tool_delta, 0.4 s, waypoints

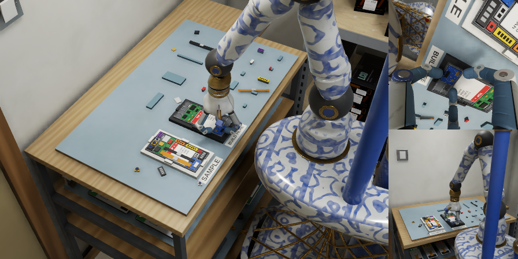R 36 1087 995, -1 100 -1, -86 0 52, 43, tips 0 -30 133, 25 14 133, -26 15 132. Base. Camera 1120, -2 74 67, 100 3 0

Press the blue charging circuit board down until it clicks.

R500496500499499499499t500500500i499499500m500500500 B500500500
